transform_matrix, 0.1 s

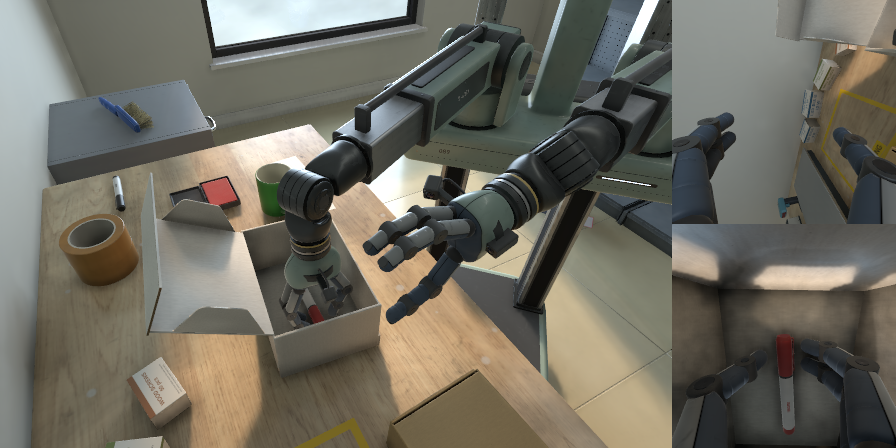R 577 -346 26, 6 6 -100, 68 -73 0, 36, tips 0 -27 145, 12 26 146, -12 26 146. L 691 -212 283, 75 -61 -26, -22 13 -97, 109, tips 0 64 146, 12 -62 147, -12 -62 147. Camera 977 -175 619, -71 -24 -67, -32 95 -1
right matrix: 0.726 0.685 0.062 0.577 0.682 -0.729 0.063 -0.346 0.089 -0.003 -0.996 0.026; gripper: 0.036; thumb: 0.000 -0.027 0.145; index: 0.012 0.026 0.146; middle: -0.012 0.026 0.146
left matrix: -0.625 -0.225 0.747 0.691 -0.779 0.128 -0.614 -0.212 0.042 -0.966 -0.255 0.283; gripper: 0.109; thumb: 0.000 0.064 0.146; index: 0.012 -0.062 0.147; middle: -0.012 -0.062 0.147

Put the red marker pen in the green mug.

right matrix: 0.726 0.685 0.064 0.577 0.682 -0.729 0.063 -0.346 0.089 -0.002 -0.996 0.022; index: 0.012 0.027 0.147; middle: -0.012 0.027 0.147
left index: 0.012 -0.063 0.147; middle: -0.012 -0.063 0.147
